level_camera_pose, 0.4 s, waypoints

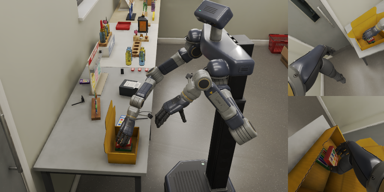R -123 1110 1231, -40 91 3, -7 0 -100, 52, tips 15 14 124, 21 82 125, 4 79 125, -12 75 122, -27 77 110. L 113 772 983, 0 100 0, 100 0 10, 96, tips 15 12 123, 21 -106 124, 4 -106 125, -13 -107 122, -28 -104 102. Base. Camera 1172, 0 55 84, 100 1 0
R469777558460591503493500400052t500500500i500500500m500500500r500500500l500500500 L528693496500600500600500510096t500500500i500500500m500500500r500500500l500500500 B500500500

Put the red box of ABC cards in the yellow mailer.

R469784557460591503493500400037t501508499i499493499m500499500
